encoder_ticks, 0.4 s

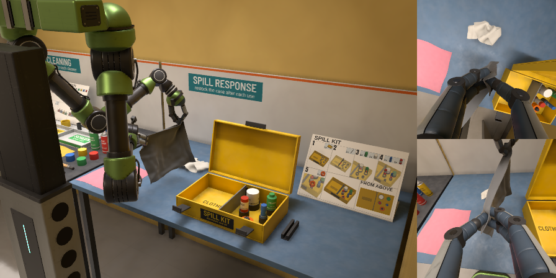R joints -41 -26 130 16 -39 94, 422 11 1114, 85 11 -52, 13 -99 0, 0, tips 0 -5 146, 12 6 149, -12 6 147. L joints -20 29 91 28 -85 127, 642 -31 1151, 20 0 -98, 25 -97 5, 0, tips 0 5 145, 12 -3 147, -12 -2 147. Torso joints 798. Base. Camera -700 -1067 1736, 78 50 -38, 54 -84 -1
1585,1753,3524,2235,1604,3115,0,0,-5,146,12,6,149,-12,6,147,1817,2376,3084,2371,1080,3497,0,0,5,145,12,-3,147,-12,-2,147,798,0,0,2048

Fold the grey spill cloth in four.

1581,1750,3524,2235,1608,3115,0,0,18,132,12,-16,137,-12,-11,138,1818,2377,3084,2369,1085,3494,0,0,-15,134,12,15,138,-12,16,138,798,0,0,2048
